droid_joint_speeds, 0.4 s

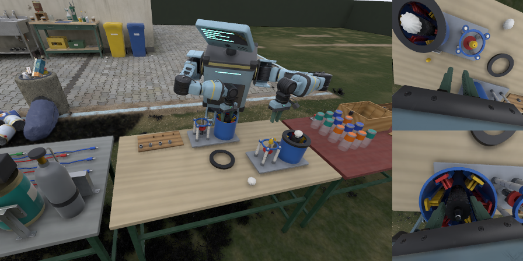R joints 108 5 -100 119 -96 83 -107, 278 37 152, 0 0 -100, 66 -75 0, 58. L joints 123 65 -95 120 -81 94 85, 407 307 272, 0 0 -100, 50 -86 0, 23. Torso joints 460. Base. Camera 1372 8 833, -79 -13 -59, -19 98 4

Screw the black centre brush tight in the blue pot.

[-0.06, 0.01, 0.05, 0.00, -0.03, 0.07, 1.30, 0.58, 0.00, 0.00, 0.00, 0.00, 0.00, 0.00, 0.00, 0.79, 0.000, 0.000, 0.000, 0.000]
